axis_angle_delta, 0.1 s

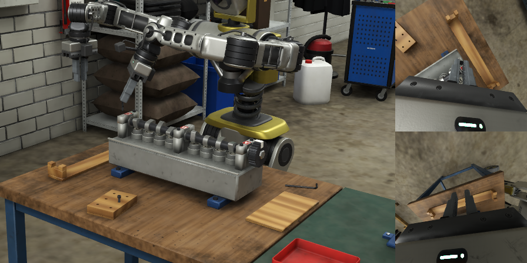R 390 -349 227, 0 0 -100, -100 -1 0, 18. L 440 -80 224, 35 -26 -90, -61 -80 0, 9. Base. Camera 1694 1295 738, -72 -62 -31, -66 75 4

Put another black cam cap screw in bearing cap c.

right position: 0.0 0.0 0.0
left position: 0.0 0.0 0.0; rotation: 0.15 0.06 -0.99 0.4; gripper: 0.0
base: 0.0 0.0 0.0
